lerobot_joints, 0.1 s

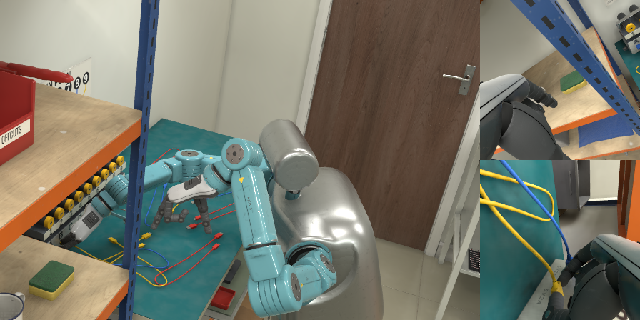R joints 102 21 -82 73 58 -45 -25, 774 -69 817, 62 -22 -75, 33 94 -1, 4, tips 17 33 107, 18 59 109, 6 45 63. L joints 149 55 -66 99 95 -115 45, 475 300 1151, 0 0 -100, -100 0 0, 72, tips 15 12 123, 16 -105 124, 6 -44 74. Torso joints 105. Base. Camera 555 1476 1938, -14 -88 -46, -99 8 14
{"right_j1.pos": 102.1, "right_j2.pos": 21.4, "right_j3.pos": -81.6, "right_j4.pos": 72.5, "right_j5.pos": 57.6, "right_j6.pos": -44.8, "right_j7.pos": -25.4, "right_grip.pos": 4, "right_thumb_x.pos": 17.4, "right_thumb_y.pos": 33.2, "right_thumb_z.pos": 106.8, "right_index_x.pos": 18.0, "right_index_y.pos": 59.4, "right_index_z.pos": 108.8, "right_middle_x.pos": 6.4, "right_middle_y.pos": 45.3, "right_middle_z.pos": 62.7, "left_j1.pos": 148.8, "left_j2.pos": 54.9, "left_j3.pos": -66.0, "left_j4.pos": 98.7, "left_j5.pos": 95.2, "left_j6.pos": -115.0, "left_j7.pos": 45.1, "left_grip.pos": 75, "left_thumb_x.pos": 15.2, "left_thumb_y.pos": 12.3, "left_thumb_z.pos": 123.0, "left_index_x.pos": 15.5, "left_index_y.pos": -105.4, "left_index_z.pos": 123.8, "left_middle_x.pos": 6.1, "left_middle_y.pos": -43.8, "left_middle_z.pos": 74.3, "t1.pos": 105.0, "forward.pos": 0.0, "left.pos": 0.0, "turn_left.pos": 0.0}

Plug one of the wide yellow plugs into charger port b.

{"right_j1.pos": 102.1, "right_j2.pos": 21.8, "right_j3.pos": -81.6, "right_j4.pos": 73.4, "right_j5.pos": 57.4, "right_j6.pos": -45.3, "right_j7.pos": -25.0, "right_grip.pos": 0, "right_thumb_x.pos": 19.0, "right_thumb_y.pos": 52.1, "right_thumb_z.pos": 95.3, "right_index_x.pos": 22.5, "right_index_y.pos": 39.8, "right_index_z.pos": 95.7, "right_middle_x.pos": 6.4, "right_middle_y.pos": 45.3, "right_middle_z.pos": 62.8, "left_j1.pos": 148.9, "left_j2.pos": 54.9, "left_j3.pos": -65.9, "left_j4.pos": 98.7, "left_j5.pos": 95.3, "left_j6.pos": -115.1, "left_j7.pos": 45.2, "left_grip.pos": 75, "left_thumb_x.pos": 15.2, "left_thumb_y.pos": 12.0, "left_thumb_z.pos": 123.1, "left_index_x.pos": 15.9, "left_index_y.pos": -105.7, "left_index_z.pos": 124.2, "left_middle_x.pos": 6.1, "left_middle_y.pos": -43.8, "left_middle_z.pos": 74.2, "t1.pos": 105.0, "forward.pos": 0.2, "left.pos": 0.0, "turn_left.pos": 0.0}
